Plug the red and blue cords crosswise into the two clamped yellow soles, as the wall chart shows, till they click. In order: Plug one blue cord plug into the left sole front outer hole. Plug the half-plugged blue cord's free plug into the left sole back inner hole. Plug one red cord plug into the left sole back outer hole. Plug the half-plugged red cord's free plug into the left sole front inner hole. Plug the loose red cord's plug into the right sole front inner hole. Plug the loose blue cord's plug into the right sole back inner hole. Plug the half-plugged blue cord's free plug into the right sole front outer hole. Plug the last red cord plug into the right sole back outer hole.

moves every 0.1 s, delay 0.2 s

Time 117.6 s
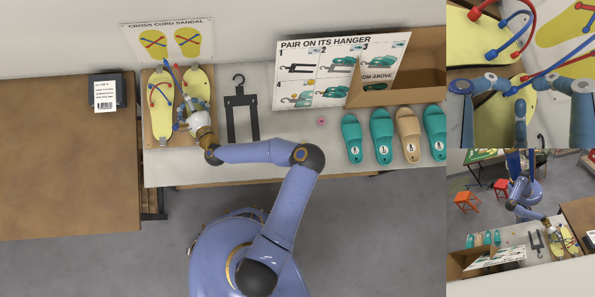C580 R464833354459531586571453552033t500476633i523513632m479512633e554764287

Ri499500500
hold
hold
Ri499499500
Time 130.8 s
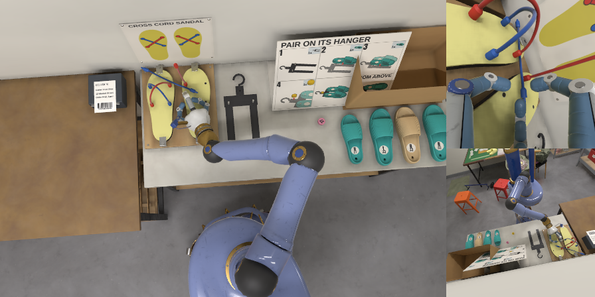C580 R464833354460538583570454555032t500476633i521512633m479512633e552760288

hold
hold
hold
hold
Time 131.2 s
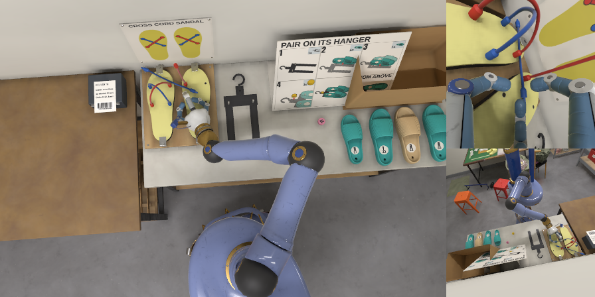C580 R464833354460538583570454555032t500476633i521512633m479512633e552760288

hold
hold
hold
hold
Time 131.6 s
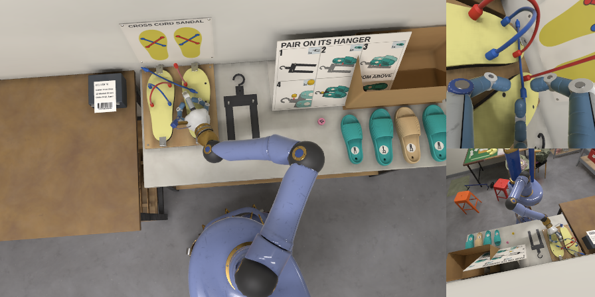C580 R464833354460538583570454555032t500476633i521512633m479512633e552760288

hold
hold
hold
hold
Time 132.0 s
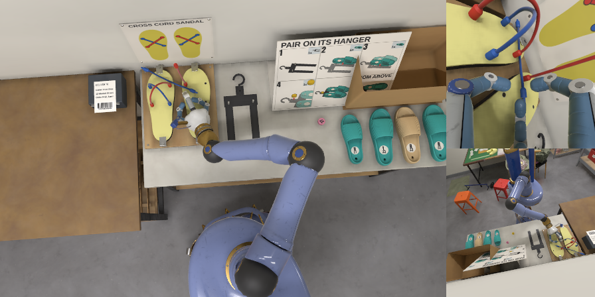C580 R464833354460538583570454555032t500476633i521512633m479512633e552760288

hold
hold
hold
hold
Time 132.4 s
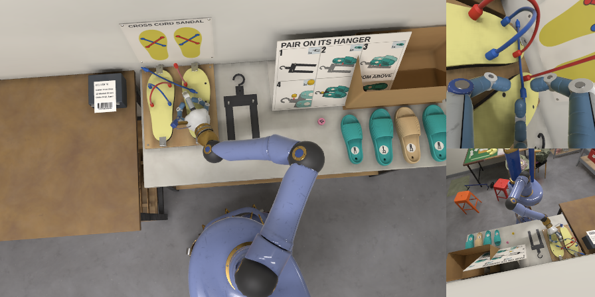C580 R464833354460538583570454555032t500476633i521512633m479512633e552760288

hold
hold
hold
hold
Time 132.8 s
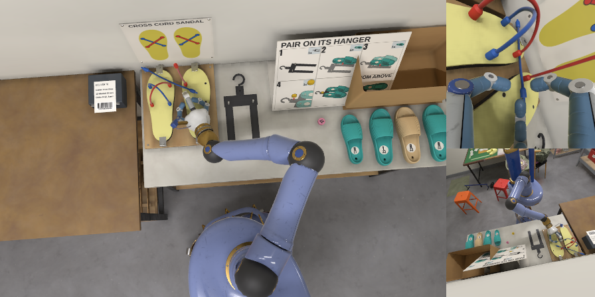C580 R464833354460538583570454555032t500476633i521512633m479512633e552760288

hold
hold
hold
hold
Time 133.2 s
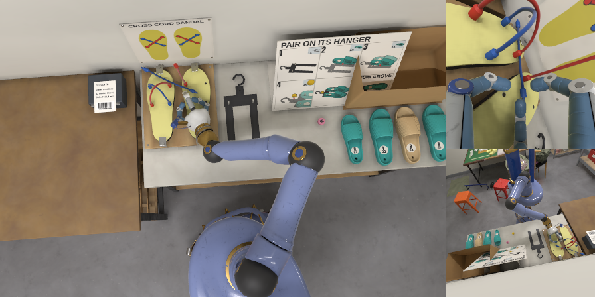C580 R464833354460538583570454555032t500476633i521512633m479512633e552760288

hold
hold
hold
hold
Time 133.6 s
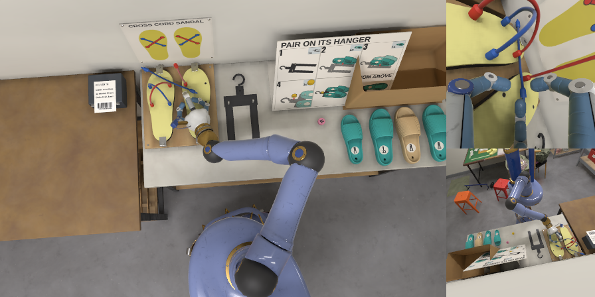C580 R464833354460538583570454555032t500476633i521512633m479512633e552760288

hold
hold
hold
hold
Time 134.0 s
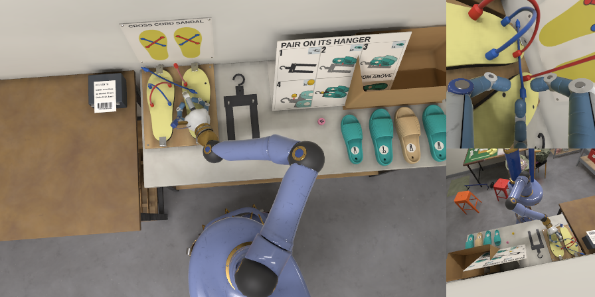C580 R464833354460538583570454555032t500476633i521512633m479512633e552760288

hold
hold
hold
hold
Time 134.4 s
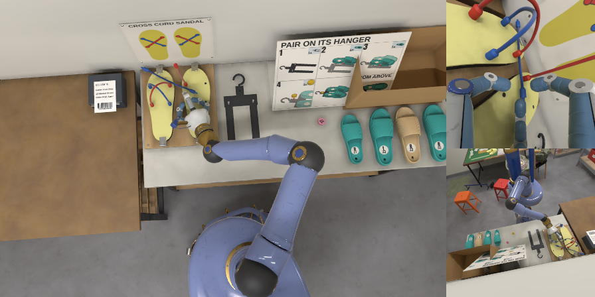C580 R464833354460538583570454555032t500476633i521512633m479512633e552760288

hold
hold
hold
hold
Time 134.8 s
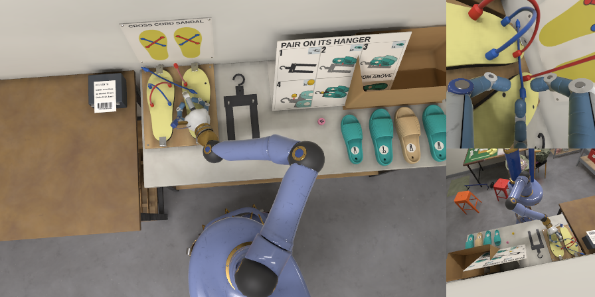C580 R464833354460538583570454555032t500476633i521512633m479512633e552760288

hold
hold
hold
hold
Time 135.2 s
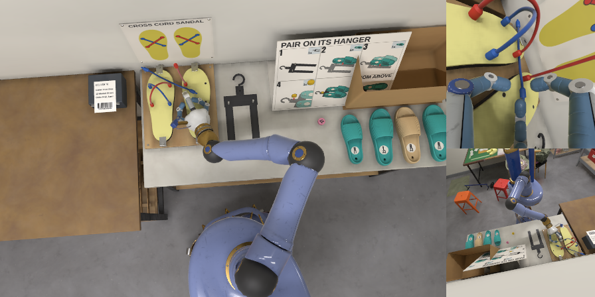C580 R464833354460538583570454555032t500476633i521512633m479512633e552760288

hold
hold
hold
hold
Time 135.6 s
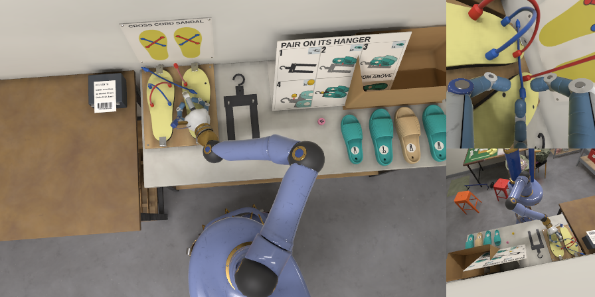C580 R464833354460538583570454555032t500476633i521512633m479512633e552760288

hold
hold
hold
hold
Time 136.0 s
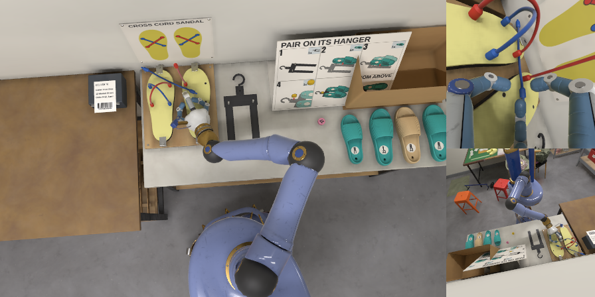C580 R464833354460538583570454555032t500476633i521512633m479512633e552760288

hold
hold
R503491493501496498500
R506483487501491495500
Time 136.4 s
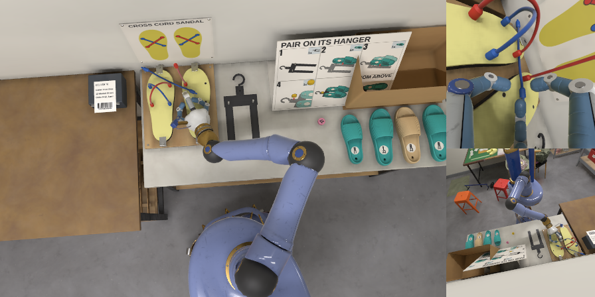C580 R464833354460538583570454555032t500476633i521512633m479512633e552760288

R507482487500483490500
R505486491498477484500
R505489495497475480500
R505491497497475478500
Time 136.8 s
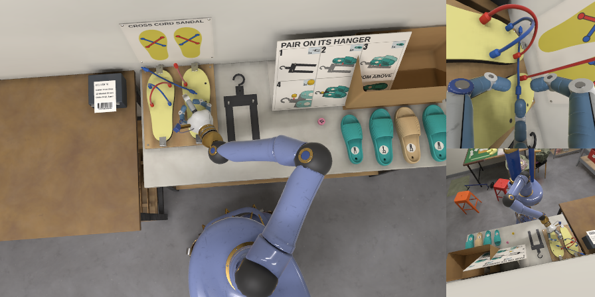C580 R465828350452541578559449562032t500476633i521512633m479512633e556751285

R505493501496476477500
R505495505494478475500
R503498509493480474500
R501499511492481474500
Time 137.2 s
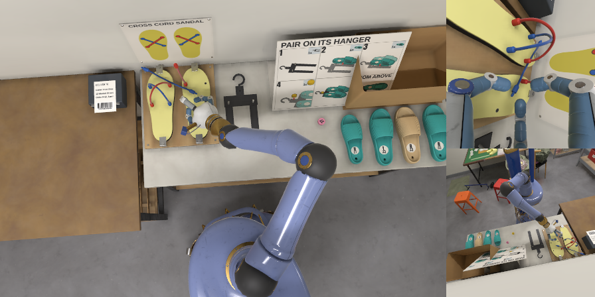C580 R467825348444559558517440578032t500476633i521512633m479512633e551730281

R500501512490483473500
R499502513490485471500
R498502514490488470500
R499503515490491471500
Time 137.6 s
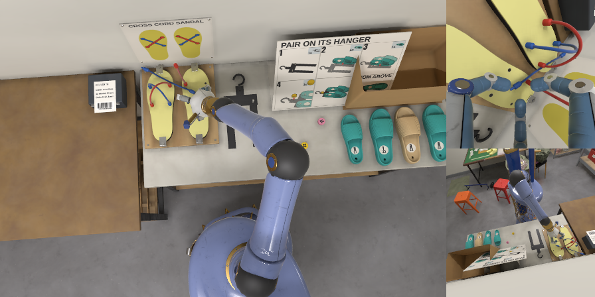C580 R468825351457583535474451583032t500476633i521512633m479512633e530718281

R499505517493495476500
R500507517496499483500
R500505511
R500502504500500497500
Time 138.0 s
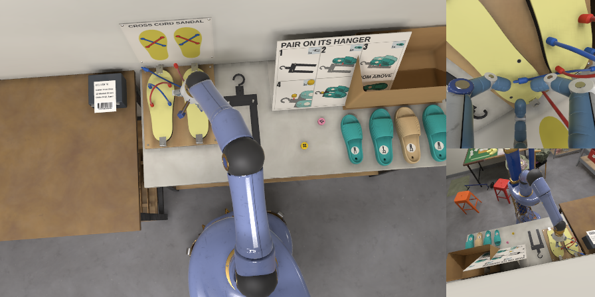C580 R468827357487597519448477582032t500476633i521512633m479512633e506722283

hold
R499500500500500499500
hold
hold
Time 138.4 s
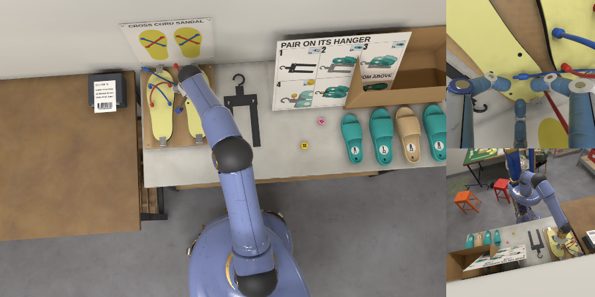C580 R469829360494598517447482583032t500476633i521512633m479512633e502726285

R498509503500499500500
R495518505500498500500
R494524506500498500500
R496522505501498500500
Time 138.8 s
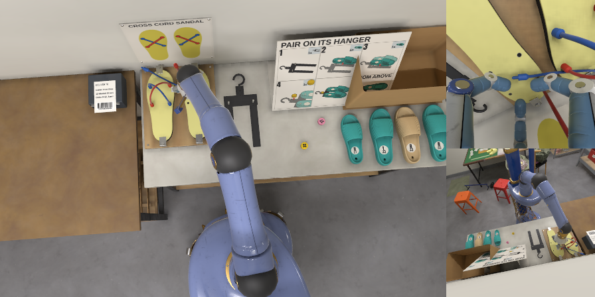C580 R468830360495598517446483583032t500476633i521512633m479512633e501728285

R498517504
R499512502
hold
R500503500
